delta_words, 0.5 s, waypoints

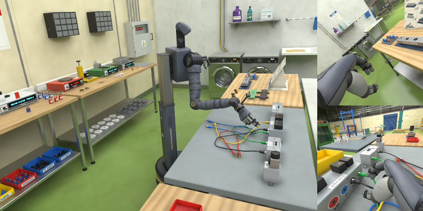R 584 698 1504, 61 69 -39, -32 -23 -92, 33, tips 15 23 124, 24 70 125, 7 73 126, -10 40 66, -21 39 60. L 478 535 2677, 27 94 23, -64 35 -68, 33, tips 15 -23 124, 23 -71 125, 6 -70 126, -10 -40 66, -21 -39 59. Base. Camera 778, -3 33 94, 100 8 0

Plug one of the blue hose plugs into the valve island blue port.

R left 56 up 20 away 52 tipnear 11 ccw 24 tipleft 26 close 1t500499500i500500499m499498500r500499500l499500500 L right 0 tipaway 0 open 1t500500500i500500500m500500500r500500500l500500499 B500500500
